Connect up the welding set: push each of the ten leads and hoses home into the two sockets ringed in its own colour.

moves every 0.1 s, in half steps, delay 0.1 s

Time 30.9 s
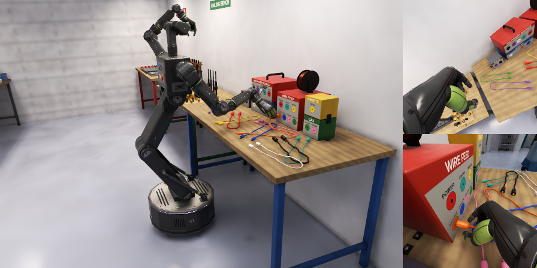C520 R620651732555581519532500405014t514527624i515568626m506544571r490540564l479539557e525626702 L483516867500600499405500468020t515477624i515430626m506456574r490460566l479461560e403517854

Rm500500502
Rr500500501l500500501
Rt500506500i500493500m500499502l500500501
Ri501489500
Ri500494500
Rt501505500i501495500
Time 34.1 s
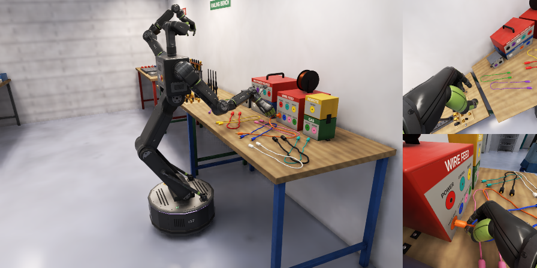C520 R620651732554582518532500405000t516541622i516558625m507545564r490543557l478542551e527625702 L482516867501600499405500468020t515477624i515430626m506456574r490460566l479461560e403516854

Rt501512496i503481494m500499503r500499502l500499502
R520498513t500507498i502487496m500499503r500499502l500499502
R517494515t500504499i501491498m500499503r500499503l500499502
Rm500500503l501500502
Rr500500502l501500502
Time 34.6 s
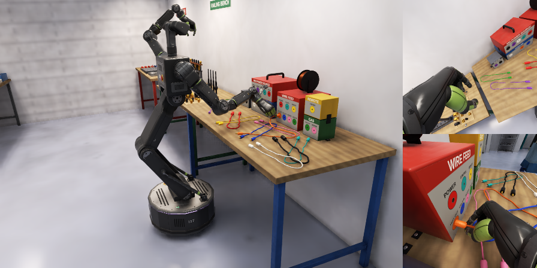C520 R621651732554582518532500405000t513540623i516558626m507543568r490541560l478540554e527625703 L482516867500600499405500468020t515477624i515430626m506456574r490460566l479461560e403516854

Rt503505499i502487496m500500502
Rt504506498i503485495
R512498511t504508498i503484495
R508498509t504509497i503483494
R505498504t504510497i503482494m500500499
R500498500t504511496i503481493
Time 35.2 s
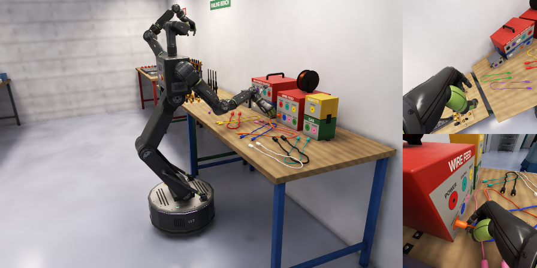C520 R621651732554582518532500405000t512541623i515559627m507543570r490541562l479540556e527625703 L482516867500600499405500468020t515477624i515430626m506456574r490460566l479461560e403517854

R497498498
Rt503504498i502488495m500500501r500500501
Rt503492500i501502498m500500502r500500502l500500502
Rt502484501i499511499r500499503
Rt502484502i499512500m499500502r500499503
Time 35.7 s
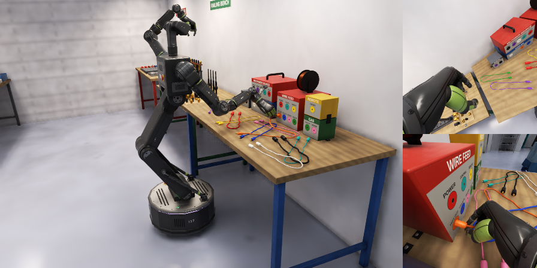C520 R621651732555582519533500406000t514537623i516560625m507543571r490541564l479540557e526626702 L483516867500600499405500468020t515477624i515430626m506456574r490460566l479461560e403517854

Rt500489501i499511500m499500502l500500501
R498498496t500496500i500504500m500500502
Rt500499500m500500502l500499501
R496498495i500499500
R488488493
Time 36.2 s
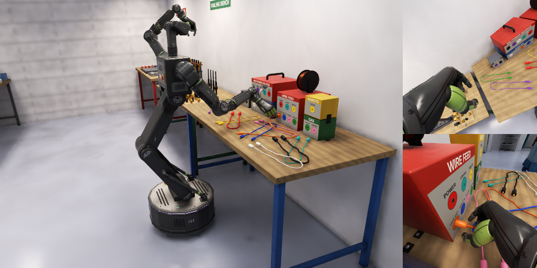C520 R621651732555581519533500406020t515523624i515571625m506543574r490540566l478539559e526626702 L483516867500600499405500468020t515477624i515430626m506456574r490460566l479461560e403517854

R476474489
R453452480
R433434470
R424428449502500501500e476514445
R422434427e474510431
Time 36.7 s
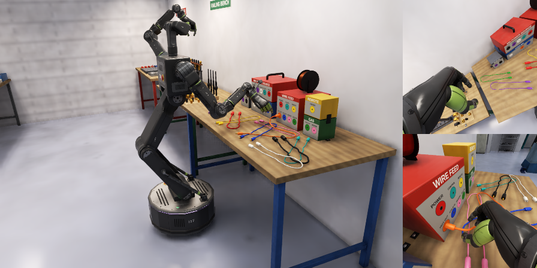C520 R609639727555581520533500406019t515523624i515571625m506543574r490540566l478539559e522629696 L483516867500600499405500468020t515477624i515430626m506456574r490460566l479461560e403517854

R428446409e468508422
R438458399e463504418
R449468408e465500427
R460474426e468496442
R472482450e477496461
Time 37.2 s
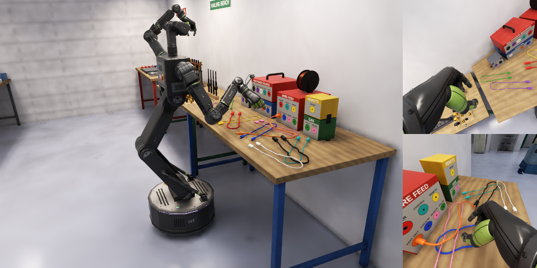C520 R592627704554582520534501406019t515523624i515571625m506543574r490540566l478539559e513631676 L483516867500600499405500468020t515477624i515430626m506456574r490460566l479461560e403517854

R483490470e486496475
R493496485
hold
hold
hold
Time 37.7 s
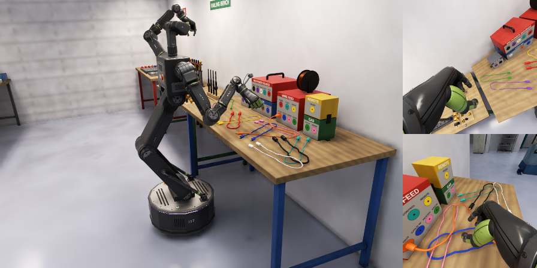C520 R589625699554582520534501406019t515523624i515571625m506543574r490540566l478539559e510630669 L483516867500600499405500468020t515477624i515430626m506456574r490460566l479461560e403517854

hold
hold
hold
R500500497
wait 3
R498496499501492498500
R498492499502482494500
R496484495506466489500
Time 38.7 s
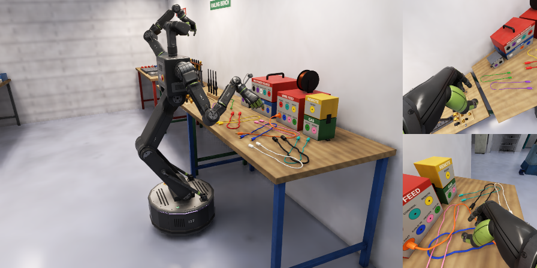C520 R589625699554581522538501407019t515523624i515571625m506543574r490540566l478539559e509630669 L483516867500600499405500468020t515477624i515430626m506456574r490460566l479461560e403517854

R493478492508450486500
R492470494511440486500
R491464496513434485500e439462418
R491460498515434486500e444454421
R493464500516436489500
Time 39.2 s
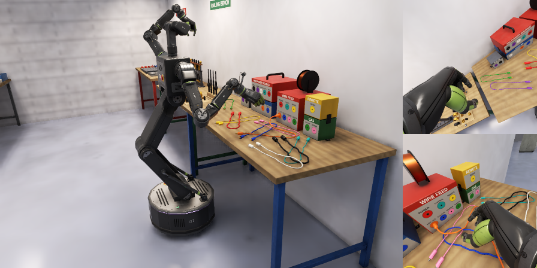C520 R587618700543572555578501438019t515523624i515571625m506543574r490540566l478539559e496625651 L483516867500600499405500468020t515477624i515430626m506456574r490460566l479461560e403517854

R497470498514446491500
R500478497513456492500
R500488500511470496500
R500492500507482498500
R500496500503492500500
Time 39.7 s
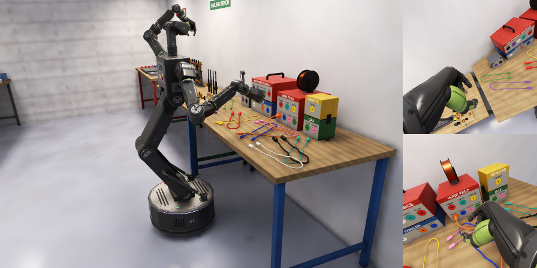C520 R585611701520562576597500474019t515523624i515571625m506543574r490540566l478539559e489615639 L483516867500600499405500468020t515477624i515430626m506456574r490460566l479461560e403517854

hold
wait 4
R500498503
hold
hold
hold
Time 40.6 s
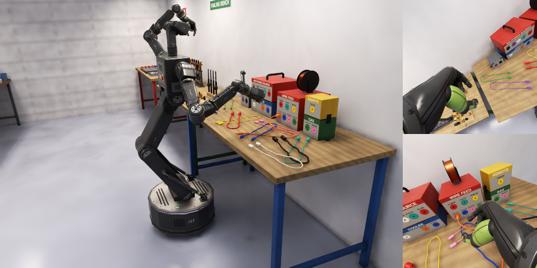C520 R585611701519562577597500476019t515523624i515571625m506543574r490540566l478539559e489614639 L483516867500600499405500468020t515477624i515430626m506456574r490460566l479461560e403517854

B500498498
B502492491
B504483481
B505473470
B506464461
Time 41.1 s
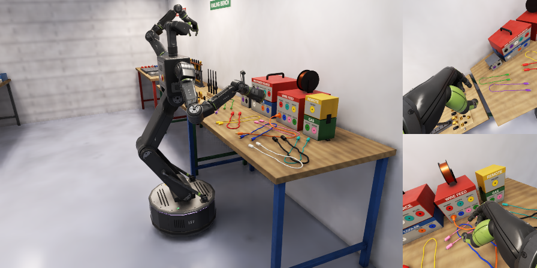C520 R585610693522562575596500472019t515523624i515571625m506543574r490540566l478539559e488614635 L489516863501600498404500472020t515477624i515430626m506456574r490460566l479461560e408517852

B507457453
B508451446
B509446440
B509441436
B509439433
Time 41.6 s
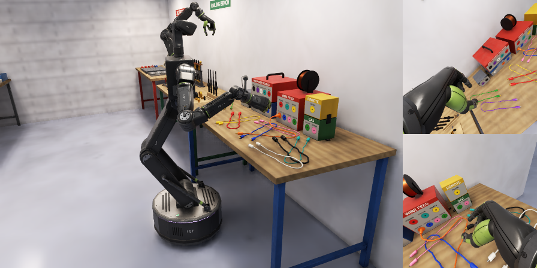C520 R583611642536562570589500454019t515523624i515571625m506543574r490540566l478539559e477614607 L522516827500600499400500491020t515477624i515430626m506456574r490460566l479461560e438516836

B509437431
B509437431
B509438432
B509442435
B508446440
